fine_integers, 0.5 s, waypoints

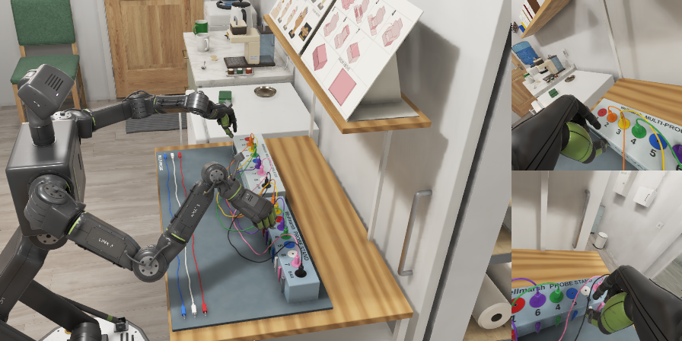R 633 -276 176, 28 15 -95, 76 -64 12, 8, tips 15 30 124, 15 63 125, 7 43 74, -10 40 66, -22 39 59. L 631 290 173, 34 -3 -94, -53 -84 -16, 8, tips 15 -30 124, 15 -63 125, 7 -44 74, -10 -40 66, -21 -39 60. Base. Camera 342 -1471 1148, 18 82 -54, 98 -20 2
63346,-27570,17582,-27847,-13306,-4950,802,1506,3039,12414,1515,6339,12526,650,4343,7418,-1007,3993,6598,-2170,3920,5914,63107,28962,17268,-28972,8754,-5180,777,1496,-3048,12424,1518,-6287,12548,667,-4365,7432,-1003,-4002,6573,-2108,-3895,5990,0,0,0

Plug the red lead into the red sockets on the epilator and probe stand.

51041,-34796,16537,-27944,-18749,840,802,1501,3034,12415,1495,6393,12471,644,4344,7389,-1011,3983,6597,-2145,3931,5914,50985,35294,16392,-25093,13773,491,809,1481,-3019,12428,1480,-6300,12539,662,-4375,7371,-1010,-3990,6573,-2070,-3900,5991,9,2,-2
